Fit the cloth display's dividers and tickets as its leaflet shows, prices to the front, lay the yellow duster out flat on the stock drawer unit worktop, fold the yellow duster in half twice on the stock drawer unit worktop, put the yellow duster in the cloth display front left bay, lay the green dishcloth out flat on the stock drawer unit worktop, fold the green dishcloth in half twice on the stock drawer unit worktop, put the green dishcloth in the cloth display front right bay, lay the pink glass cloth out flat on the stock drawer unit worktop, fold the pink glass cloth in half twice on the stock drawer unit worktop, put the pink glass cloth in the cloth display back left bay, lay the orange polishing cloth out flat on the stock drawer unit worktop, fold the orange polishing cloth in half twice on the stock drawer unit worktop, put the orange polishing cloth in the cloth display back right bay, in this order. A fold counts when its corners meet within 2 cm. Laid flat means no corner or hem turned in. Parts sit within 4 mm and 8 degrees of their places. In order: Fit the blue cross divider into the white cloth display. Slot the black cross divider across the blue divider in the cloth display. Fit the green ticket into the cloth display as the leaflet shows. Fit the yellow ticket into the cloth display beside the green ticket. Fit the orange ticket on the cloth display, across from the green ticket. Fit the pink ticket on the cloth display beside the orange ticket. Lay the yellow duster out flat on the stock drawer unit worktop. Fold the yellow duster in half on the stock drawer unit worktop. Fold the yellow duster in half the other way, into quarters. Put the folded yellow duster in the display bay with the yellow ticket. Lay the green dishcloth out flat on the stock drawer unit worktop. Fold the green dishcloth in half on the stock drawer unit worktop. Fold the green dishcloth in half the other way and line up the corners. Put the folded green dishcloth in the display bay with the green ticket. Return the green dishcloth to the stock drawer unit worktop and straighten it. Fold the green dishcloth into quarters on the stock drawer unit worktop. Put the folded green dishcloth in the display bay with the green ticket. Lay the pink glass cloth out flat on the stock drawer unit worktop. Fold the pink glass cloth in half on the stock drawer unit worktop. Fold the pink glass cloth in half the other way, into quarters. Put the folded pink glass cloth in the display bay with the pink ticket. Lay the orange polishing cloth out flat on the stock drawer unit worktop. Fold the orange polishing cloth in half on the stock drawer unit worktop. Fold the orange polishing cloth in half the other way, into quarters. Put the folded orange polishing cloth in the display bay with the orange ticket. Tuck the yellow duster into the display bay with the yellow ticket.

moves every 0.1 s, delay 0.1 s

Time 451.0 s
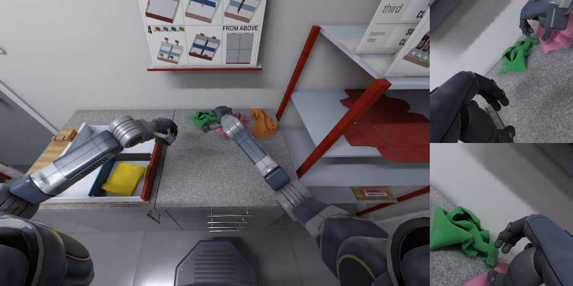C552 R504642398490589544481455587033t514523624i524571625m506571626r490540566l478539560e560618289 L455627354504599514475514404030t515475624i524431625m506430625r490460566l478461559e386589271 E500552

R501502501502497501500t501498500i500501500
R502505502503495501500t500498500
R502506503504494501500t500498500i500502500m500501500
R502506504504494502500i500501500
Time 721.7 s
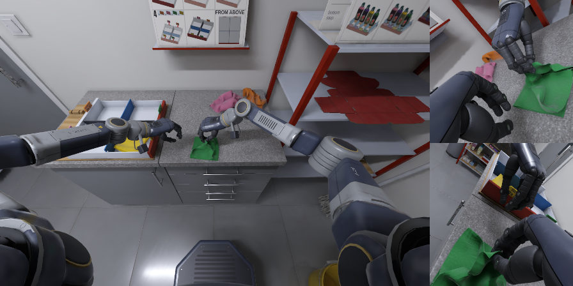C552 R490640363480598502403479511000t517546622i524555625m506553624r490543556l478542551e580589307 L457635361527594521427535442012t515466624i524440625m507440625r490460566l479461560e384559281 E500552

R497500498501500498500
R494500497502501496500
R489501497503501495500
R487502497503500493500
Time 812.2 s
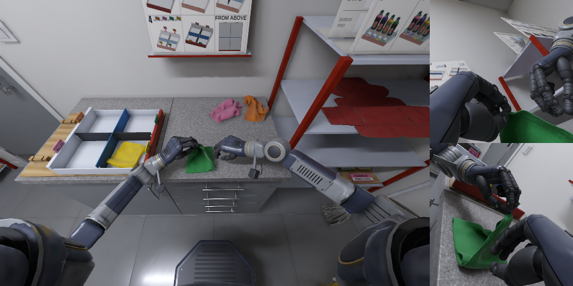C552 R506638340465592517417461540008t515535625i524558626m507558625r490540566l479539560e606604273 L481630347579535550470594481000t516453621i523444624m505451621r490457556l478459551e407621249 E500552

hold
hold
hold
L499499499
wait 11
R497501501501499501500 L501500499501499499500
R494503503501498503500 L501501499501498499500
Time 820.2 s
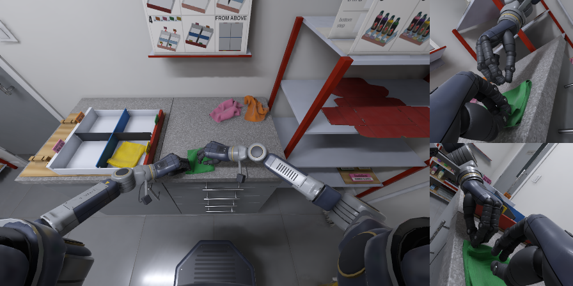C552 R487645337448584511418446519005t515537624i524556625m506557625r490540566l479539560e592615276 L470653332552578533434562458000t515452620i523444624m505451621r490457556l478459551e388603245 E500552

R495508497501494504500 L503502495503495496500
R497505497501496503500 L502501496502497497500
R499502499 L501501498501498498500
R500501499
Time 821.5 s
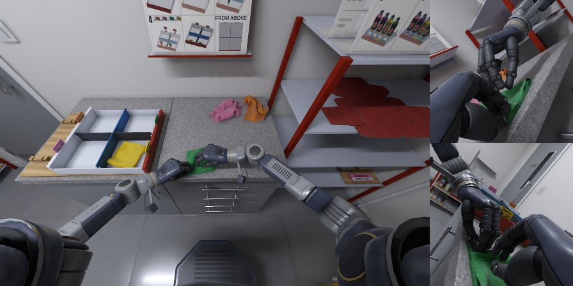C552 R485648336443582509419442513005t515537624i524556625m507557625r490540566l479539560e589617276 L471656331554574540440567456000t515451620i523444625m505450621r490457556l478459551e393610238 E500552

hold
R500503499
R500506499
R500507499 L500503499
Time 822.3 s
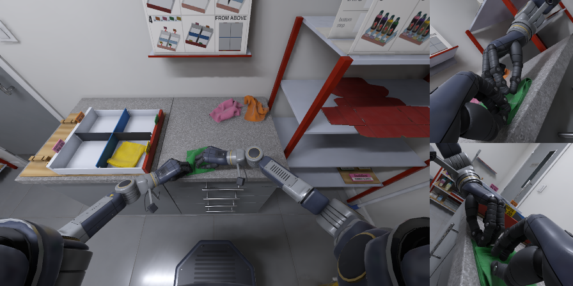C552 R485651336443582509419442513005t515537624i524556625m507557625r490540566l479539560e587619275 L471656331554574540440567456000t515451620i524444625m505450621r490457556l478459551e393610238 E500552

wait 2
L501503500
R500502499
R501504499
R501504499
R501502500
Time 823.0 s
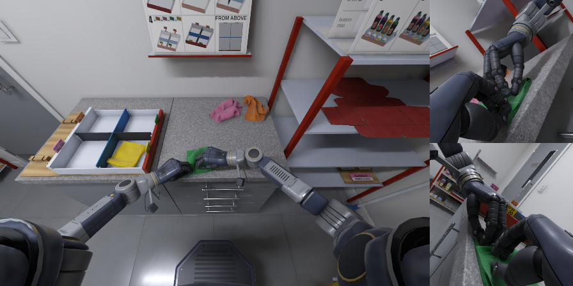C552 R485653336443582509419442513005t515537624i524556625m507557625r490540566l479539560e587619274 L471656331554574540440567456000t515451620i524444625m505450621r490457556l478459551e394610238 E500552

R504501500
R507501500
R508501500
R508501500t500499501
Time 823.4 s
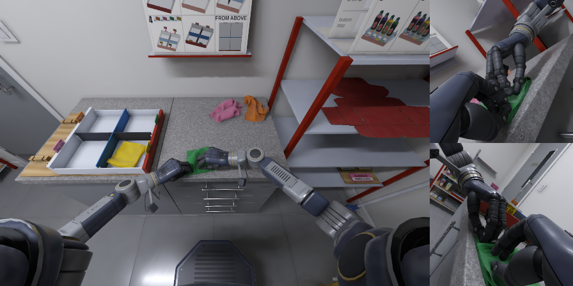C552 R487653336443582509419442513004t515538624i524556625m507557625r490540566l479539560e587619273 L471656331554574540440567456000t515451620i524444625m505450621r490457556l478459551e394610238 E500552

R508501500
R509501500t499498501
R509501500t499496501
R508501500
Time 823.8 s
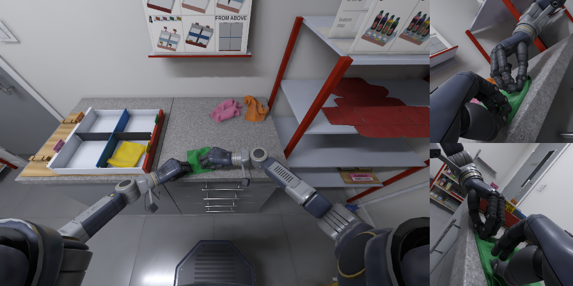C552 R490653336443582509420442513002t516540624i524556625m507557625r490540566l479539560e588620272 L471656331554574540440567456000t515451620i524444625m505450621r490457556l478459551e394610238 E500552

R508500500t499495501
R509500501t499494501
R509501501t499493501
R509501500t499493502
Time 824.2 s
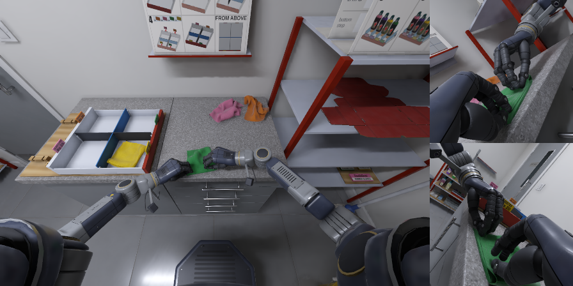C552 R494653337443582509420442513002t516540624i524556625m507557625r490540566l479539560e589620270 L471656331554574540440567456000t515451620i524444625m505450621r490457556l478459551e394610238 E500552

R508500500t498492502
R508500500
Rt498491502
hold
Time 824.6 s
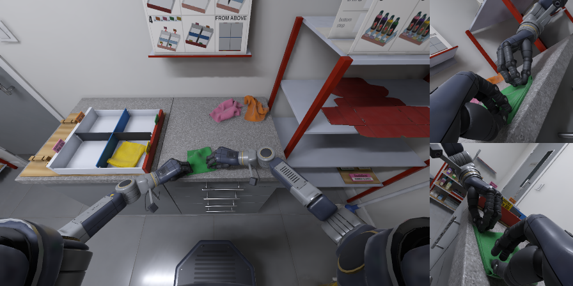C552 R497653337443582509420442513003t515539624i524556625m507557625r490540566l479539560e590620269 L471656331554574540440567456000t515451620i524444625m505450621r490457556l478459551e394610238 E500552

Rt499491502
Rt499490502
hold
L500500499
Rt499490502 L501498499499499501500t501493498
L501496500t501498500i498505498m500499501r500501502l500501501
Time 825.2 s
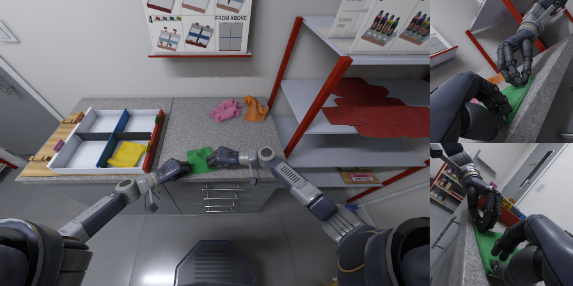C552 R497653337443581509420442513004t515538624i524556625m507557625r490540566l479539560e590620269 L471656331554574539440567456000t515451620i524444625m505450621r490457556l478459551e393609238 E500552

Rt499489502 L501494499t500509503i499499500m501493503r500502506l501501503
Rt499489502 L500492499t500521504i500492500m501485503r500503507l501502507
Rt499489502 L500491499t500517504i500496500m501490503r500501507l500501505
Rt499490503 L500490499t500518502i500491500m501487501
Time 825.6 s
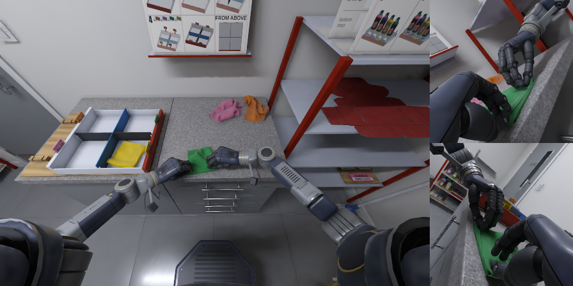C552 R497653337443581509420442513005t515537624i524556625m507557625r490540566l479539560e590620269 L471653331553575539440566455008t515463623i524439625m506440624r490460562l479461556e391608238 E500552

R501502499 L501491499i500494501m500494501r500500502l500500502
L501494499t500505500i500496500m500496500r500500502
hold
L500499500l500500501
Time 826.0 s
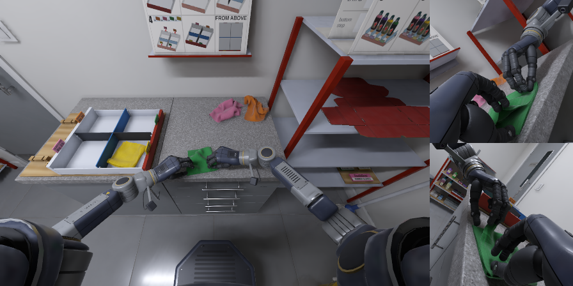C552 R497653337443581509420442513004t515537625i524556625m507557625r490540566l479539560e590620269 L471651331553575539440566455027t515475624i524433625m506433625r490460566l478461558e390606239 E500552

hold
hold
hold
R500498499500500499500t499489501 L500497499499500502500l501500501
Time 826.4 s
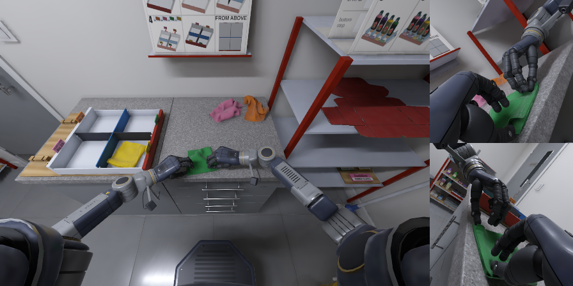C552 R497653337443581509420442513004t515537625i524556625m507557625r490540566l479539560e590620269 L471650331553575539440566455026t515474624i524433625m506433625r490460566l478461559e390606239 E500552

R500493498500501498500 L500493500498500503500
R501487498500502497500t499491501 L499489501497500504500
R501483498500503497500i500501500 L498487502496500506500t500498500i500502500m500502500
R499484499499505496500t501504499e513488506 L495488504495500507500t500495499i500501500m500502499r500500499l500500499
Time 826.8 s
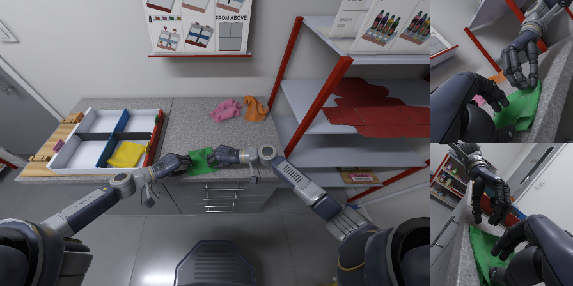C552 R497649337446583510418445515014t514527626i524556625m507557625r490540566l479539560e592618269 L470647332549579536437561453026t515474624i524433625m506433625r490460566l479461560e386601242 E500552

R498487501498508494500t501508498 L492490507495499507500t500497500i500502500m500503500r500500499l500500499
R498490502497510493500 L490491509495498508500t500498500i500501500m500501500
R498491502497511493500i500501500m500501500 L489491510494498508500t500493498i500503499m500503499r500500498l500500499
R497491502498512493500t500502500 L489491510494499508500t500497500i500504500m500504500r500500501l500500501
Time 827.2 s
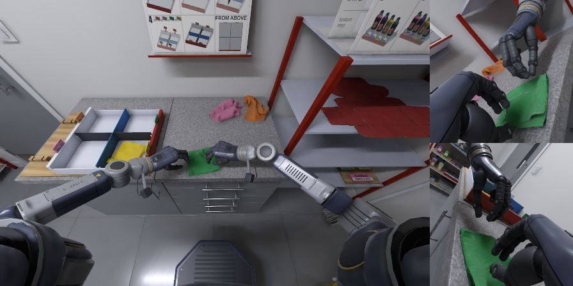C552 R497644338457589514416455529008t515534624i524557625m507557625r490540566l479539560e600610275 L465643335538588529431548446019t515469624i524435625m506436625r490460565l479461559e378581257 E500552

R497491501498511493500 L489492511495499507500r500500501l500500501
R497492500498508495500 L491494509496499506500t499500501i500502501m500503501
R498495501499506497500e499495507 L494496505497499504500t500501500i500499500m500500501
R500497500499504499500e499497504 L497497502t500494499i500502499m500503499r500500499l500500499
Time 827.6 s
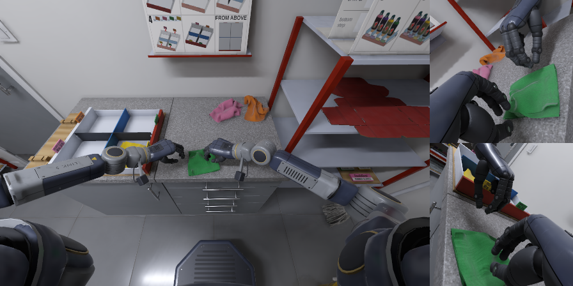C552 R496641339467593517417463541008t515535624i524558625m507558625r490540566l479539560e601604280 L461641339530593523428537442013t515467624i524438625m506439625r490460566l479461560e378566266 E500552

R500498499 L499498500500500501500t500498500i500502500m500501500r500499500l501500500
Lt500496499i500503500m500503499r500500499l500500499
Lt501490497i499506499m500506498r500500497l500500498
L501500498t500501500i500499500m500501500r500500501l500500501
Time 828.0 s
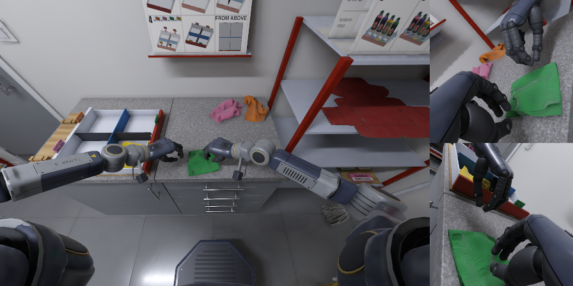C552 R496641339467593517418463543008t515536624i524558625m507558625r490540566l479539560e601604280 L461640340529593523427537442007t515463623i524441625m506442625r490460565l479461559e378565267 E500552

R499500501 L504501497t500498500i500501500m500501500r500499500l501500500
R497499503500499500500 L507501494501499499500t499506502i501499501m500497501r500500502l500500501
R495499506 L511501492502499498500t500499500i500501500m500501500
R493499507501498499500t500501500l499500500 L513501490502499498500t500502501m500499501l500500501
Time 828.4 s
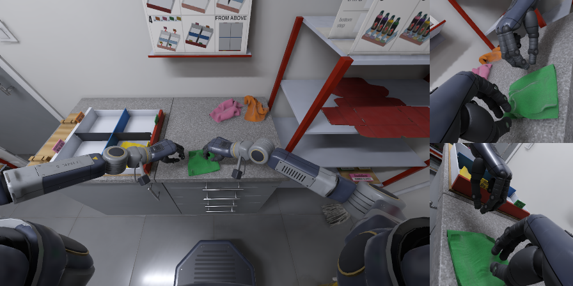C552 R494641341467593516417463542008t515536624i524558625m507558625r490540566l479539560e600603282 L463641338530592524428539442005t515463623i524442625m506443625r490460566l479461559e378568266 E500552

R492499507 L514502489502499498500t500498500i500501500m500501500l501500500
R493498508500499500500 L513502489502499498500t500501501m500499501l500500501
R493499508500498501500 L514502489502499498500t500497499i500501500m500502499r500500499l500500499
R493499507t500501500 L513502489502499498500t500502500i500499500m500499500r499500500l499500500
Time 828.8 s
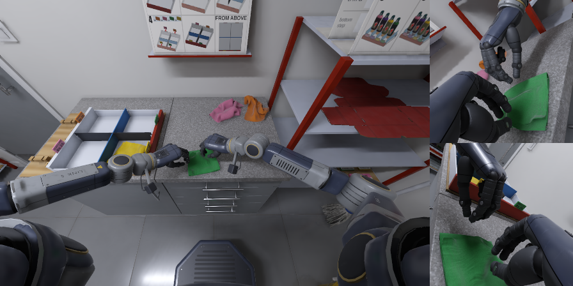C552 R491641344467593515416463540007t515536624i524558625m507558625r490541566l478539560e598602286 L469642334532591527430542442004t515462624i524443625m506443625r490460566l479461560e378572264 E500552

R492498507500499500500t500499500i500499500m500499500 L512503490501499498500t500501500i500500501m500500501r499500500l500501500
R491498507500498500500t500499500 L510504491501499498500t500502501m500499501r500500501l500500501
R489499508501498500500 L508505493502500498500i500501500
R487500508501498500500t500501500i500501500 L505505496
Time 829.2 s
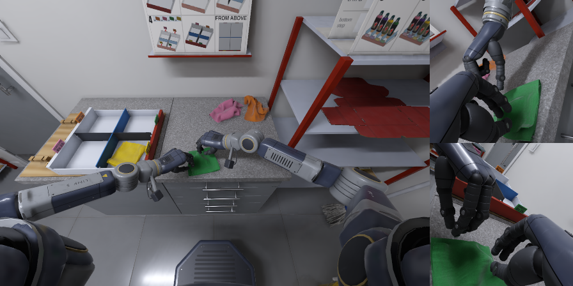C552 R487640348466593515415463537007t515536624i524557625m507557625r490541566l478539560e593601292 L474644330535589530432546442005t515463624i524443626m506443626r490460566l478461560e379581260 E500552

R486500508500498500500t500501500i500499500 L504506497501500499500
R487499508 L504507496501500499500
R487499507500499500500i500499500 L504507496501500498500
R487499508501498500500e487496512 L504507496501500498500
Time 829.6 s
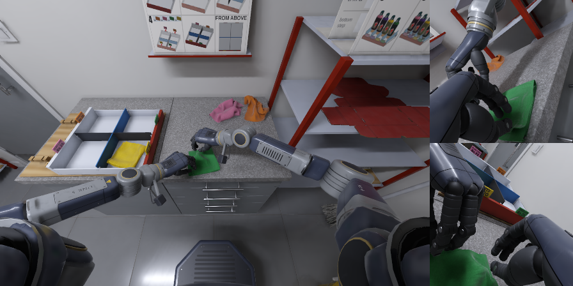C552 R480640352466593514414464535005t515537624i524557625m507557625r490541566l478539560e587600297 L476647329537588531434548443005t515463624i524443625m506443626r490460567l478461560e380587256 E500552

R489501507e488497510 L502509497501500499500
R492502506e489500506 L500512498
R494502504500500501500e492501503 L500511498
R497502503 L499508498
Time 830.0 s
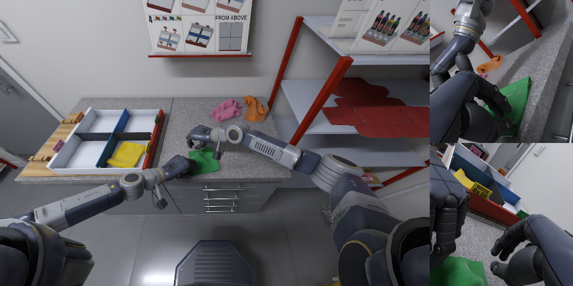C552 R476641355466593514413463534005t515537624i524557625m507557625r490541566l478539560e583599300 L476651328538587532434549443005t515463624i524443625m506443626r490460567l478461560e382592253 E500552

L500504498
R501500499500500500500
hold
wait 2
R500499499
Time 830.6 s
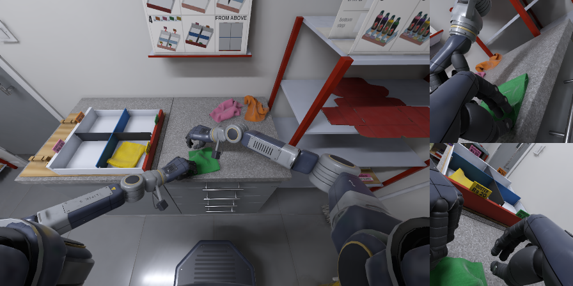C552 R476642356465593513413463534005t515537624i524557625m507557625r490541566l478539560e582599300 L476653328537587532434549443005t515463624i524443625m506443626r490460567l478461560e383594252 E500552

L500501499
L500505499
L500507499
L501506499
L500505499
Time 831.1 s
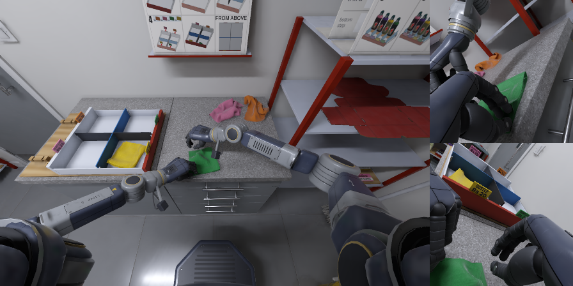C552 R476642356465593513413463534005t515537624i524557625m507557625r490541566l478539560e582599300 L476654328538587532434549443002t515460623i524443625m506443626r490460567l478461560e384596251 E500552

Lt500505502
Lt500507502
L501502500t500508503
Lt500509503
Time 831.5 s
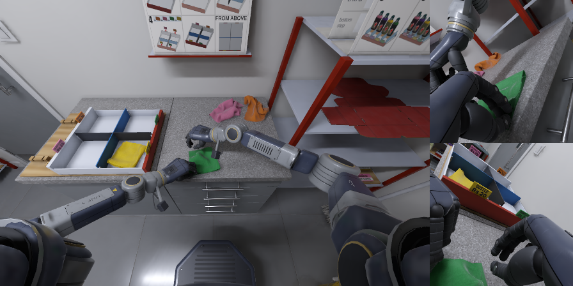C552 R476642356465593513413463534005t515537624i524557625m507557625r490541566l478539560e582599301 L476655328538587532434549443000t515458623i524443625m506443626r490460567l478461560e384596251 E500552

Lt500510503
L500503500t500511503
R500501499 Lt500512503
R498504499 Lt500512503
R496507498 Lt500513503
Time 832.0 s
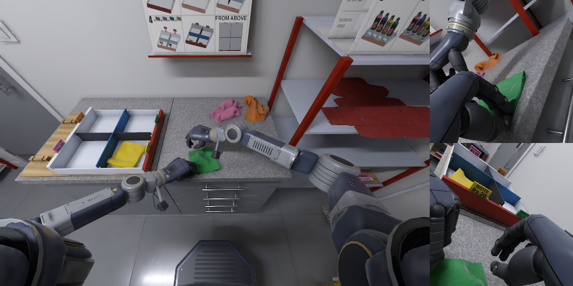C552 R475642356465593513413463534005t515537624i524557625m507557625r490541566l478539560e581600300 L476654328538587532434550443001t515459624i524443625m506443626r490460567l478461560e384596251 E500552

R495509498 Lt500514503
R494510498
R494510497 Lt500515503
R496511497 Lt500516503
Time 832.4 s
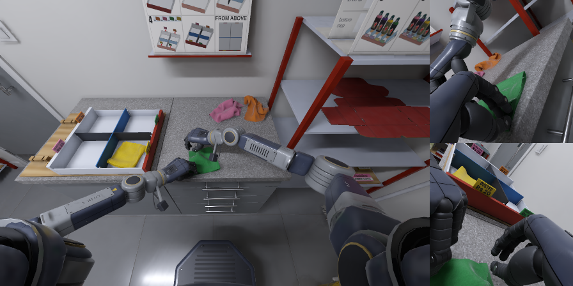C552 R473646355465593513413463534005t515537624i524557625m507557625r490541566l478539560e579601300 L476654328538587532434550443001t515460624i524443625m506443626r490460567l478461560e384596251 E500552

R498513499 Lt500516502
R500511500 Lt500517502
R501508499
R501504499 L499503499t500517503
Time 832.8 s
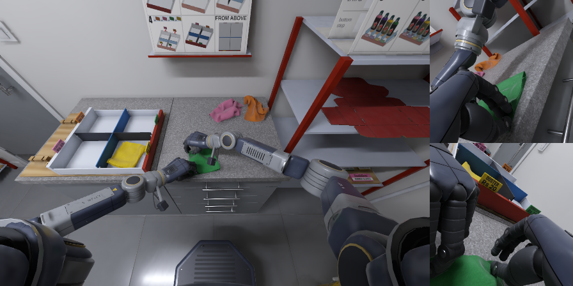C552 R472652355465593513413463534005t515537624i524557625m507557625r490541566l478539560e577605298 L476654328538587532434550443003t515461623i524443625m506443626r490460567l478461560e384596251 E500552

hold
R500500499 Lt500517504
hold
hold
R500501499
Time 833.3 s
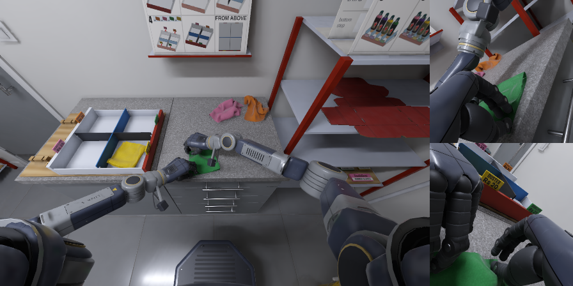C552 R472653355465593513413463534005t515537624i524557625m507557625r490541566l478539560e577605298 L476654328538587532434550444005t515463624i524443625m506443626r490460567l478461560e383596251 E500552

R500503499 L499504500
R500504499
L499504499
L499503499
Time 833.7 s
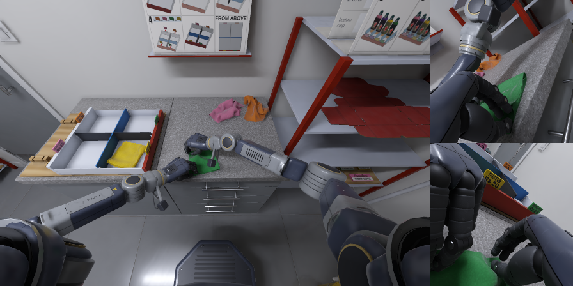C552 R472654355465593513414463534004t515538624i524557625m507557625r490541566l478539560e576606298 L476654329538587532434550443005t515463624i524443625m506443626r490460567l478461560e383596252 E500552

R498501500t500498500
R497501501 L499504500
R497501501t500497501 Lt500515503
R497500501t499497501
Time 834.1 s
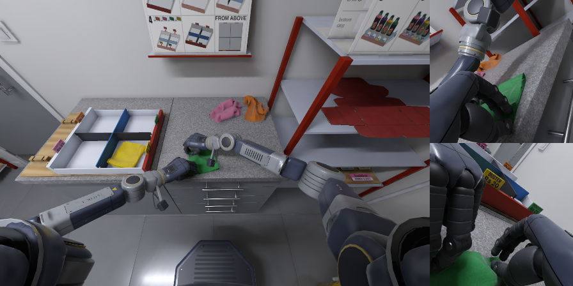C552 R471654356465593513413463534004t516538624i524557625m507557625r490541566l478539560e575606299 L476654329538587532434550443006t515464624i524443625m506443626r490460567l478461560e383595252 E500552

R497500502 Lt500514503
R497501502 L499504499
R497501502 Lt500514502
R497501501 L499503500
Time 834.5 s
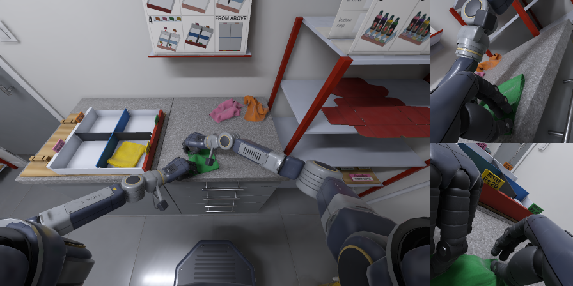C552 R470653357465593513413463534005t516537624i524557625m507557625r490541566l478539560e574605300 L476654328538587532434550443006t515464625i524443625m506443626r490460567l478461560e383595252 E500552

Lt500513502
hold
L499504499
Rt498498501 Lt500512502
Lt500511502
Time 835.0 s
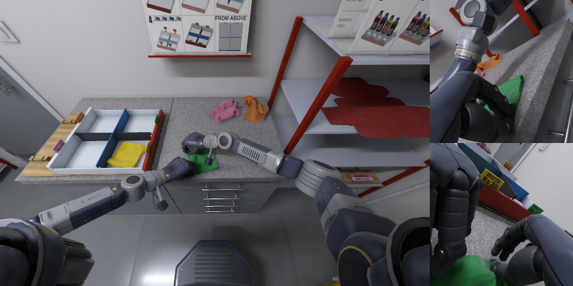C552 R469653357465593513413463534005t515537624i524557625m507557625r490541566l478539560e573605300 L476654329538587532434550443006t515464625i524443625m506443626r490460567l478461560e383595252 E500552

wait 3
Lt500511501
hold
Lt500510501
Rt499498500
hold
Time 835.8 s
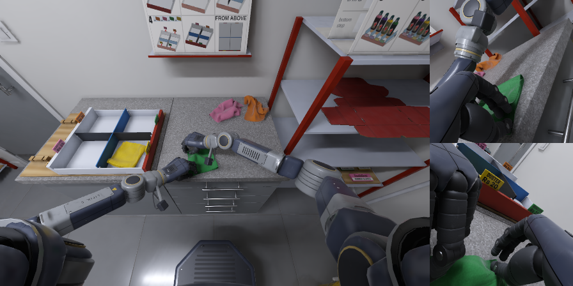C552 R469653357465593513413463534005t515537624i524557625m507557625r490541566l478539560e573605300 L476654328538587532434549443006t515464624i524443625m506443626r490460567l478461560e383595252 E500552

hold
Lt500509503
L500504500
Lt500508503
hold
R501501500 L500504500
hold
Lt499510501
L500503500
hold
L500503500
